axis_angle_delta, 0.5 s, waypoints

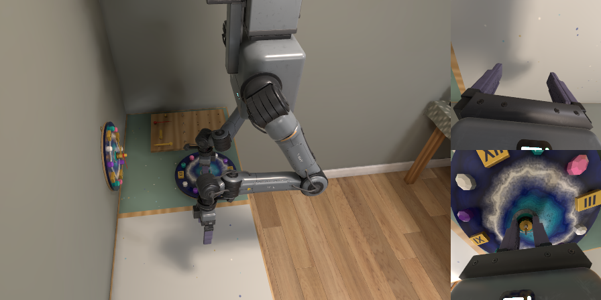R 199 -52 42, 0 0 -100, -20 -98 0, 29. L 245 348 171, 9 18 -98, -7 98 18, 94. Base. Camera 296 986 1233, -13 -69 -71, -99 15 3

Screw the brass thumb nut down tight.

right position: 0.1 0.1 0.0; rotation: 0.00 0.00 1.00 5.5; gripper: 3.5
left position: 0.0 0.0 0.0
